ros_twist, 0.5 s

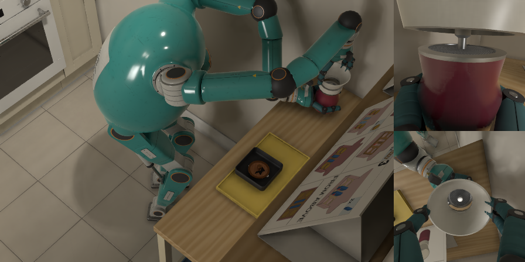R 608 -90 167, 0 0 -100, 81 59 0, 97, tips 0 -60 146, 12 53 146, -12 55 146. L 646 -94 38, 99 -9 -5, -9 -100 -1, 50, tips 0 38 144, 12 -29 145, -12 -29 145. Base. Camera 153 -1380 1516, 0 61 -80, 100 3 2

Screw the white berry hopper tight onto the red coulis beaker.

right_twist: {linear: {x: 0.003, y: 0.003, z: -0.018}, angular: {x: -0.01, y: 0.02, z: 0.00}}
right_gripper: {position: 0.082}
right_thumb: {thumb_x: 0.000, thumb_y: 0.000, thumb_z: 0.000}
right_index: {index_x: 0.000, index_y: 0.000, index_z: 0.000}
right_middle: {middle_x: 0.000, middle_y: 0.000, middle_z: 0.000}
left_twist: {linear: {x: 0.000, y: 0.000, z: 0.000}, angular: {x: 0.00, y: 0.00, z: 0.00}}
left_gripper: {position: 0.035}
left_thumb: {thumb_x: 0.000, thumb_y: 0.000, thumb_z: 0.000}
left_index: {index_x: 0.000, index_y: 0.000, index_z: 0.000}
left_middle: {middle_x: 0.000, middle_y: 0.000, middle_z: 0.000}
cmd_vel: {linear: {x: 0.000, y: 0.000}, angular: {z: 0.000}}
